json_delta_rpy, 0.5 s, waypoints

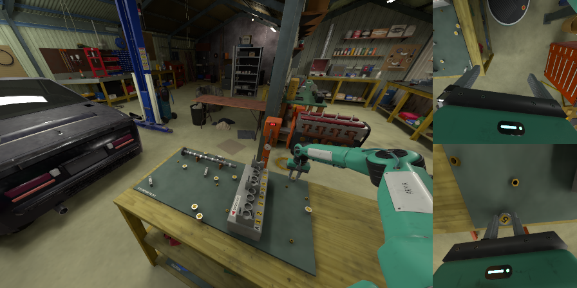R 629 -647 40, 0 0 -100, 60 80 0, 29. L 378 296 573, -1 0 -100, -57 82 1, 110. Base. Head -16 32. Camera 141 -25 676, 82 -23 -53, -27 -96 0

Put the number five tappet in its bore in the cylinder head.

{"right": {"position": {"x": 0.0, "y": 0.0, "z": 25.0}, "rotation": {"roll": 0.2, "pitch": -0.2, "yaw": 0.8}, "grip": 0.00}, "left": {"position": {"x": -0.7, "y": -0.5, "z": -0.7}}}
